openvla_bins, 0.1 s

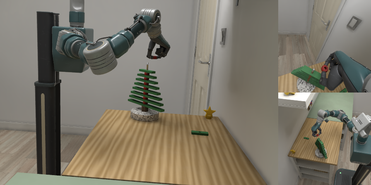R 71 -153 1317, -23 89 39, 76 -9 65, 9, tips 17 29 107, 18 61 109, 7 45 65, -10 42 58, -22 41 53. Base. Camera 409, 5 -98 -21

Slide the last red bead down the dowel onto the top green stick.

128 128 128 128 128 128 15 128 128 128 128 128 128 128 128 128 128 128 128 128 128 129 128 128 128
